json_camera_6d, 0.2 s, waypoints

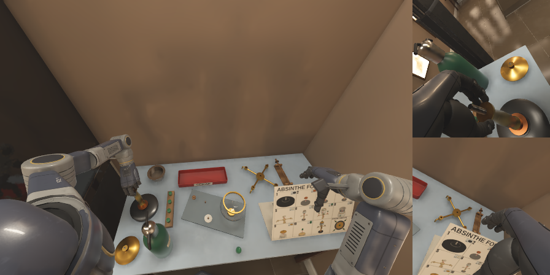R 352 180 516, 0 73 68, 11 -68 73, 96, tips 15 -12 123, 21 106 124, 4 106 125, -13 107 122, -28 104 102. L -358 251 741, 0 73 68, -32 -64 69, 27, tips 16 -25 124, 24 -67 126, 6 -67 126, -10 -43 56, -22 -42 51. Base. Head 18 43. Camera 906, 0 -73 -68
{"right": {"position": [0.352, 0.180, 0.516], "rotation": [-0.994, -0.073, 0.080, 0.108, -0.675, 0.730], "gripper": 0.096, "thumb": [0.015, -0.012, 0.123], "index": [0.021, 0.106, 0.124], "middle": [0.004, 0.106, 0.125], "ring": [-0.013, 0.107, 0.122], "little": [-0.028, 0.104, 0.102]}, "left": {"position": [-0.358, 0.251, 0.741], "rotation": [-0.947, 0.222, -0.233, -0.322, -0.645, 0.693], "gripper": 0.027, "thumb": [0.016, -0.025, 0.124], "index": [0.024, -0.067, 0.126], "middle": [0.006, -0.067, 0.126], "ring": [-0.010, -0.043, 0.056], "little": [-0.022, -0.042, 0.051]}, "base": [0.000, 0.000, 0.000], "head": [0.308, 0.746]}

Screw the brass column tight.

{"right": {"position": [0.352, 0.180, 0.516], "rotation": [-0.994, -0.073, 0.079, 0.108, -0.675, 0.730], "gripper": 0.096, "thumb": [0.015, -0.012, 0.123], "index": [0.021, 0.106, 0.124], "middle": [0.004, 0.106, 0.125], "ring": [-0.013, 0.107, 0.122], "little": [-0.028, 0.104, 0.102]}, "left": {"position": [-0.358, 0.251, 0.741], "rotation": [-0.947, 0.220, -0.234, -0.321, -0.645, 0.694], "gripper": 0.014, "thumb": [0.017, -0.025, 0.124], "index": [0.024, -0.067, 0.127], "middle": [0.006, -0.066, 0.125], "ring": [-0.010, -0.042, 0.056], "little": [-0.021, -0.041, 0.052]}, "base": [0.000, 0.000, 0.000], "head": [0.308, 0.746]}
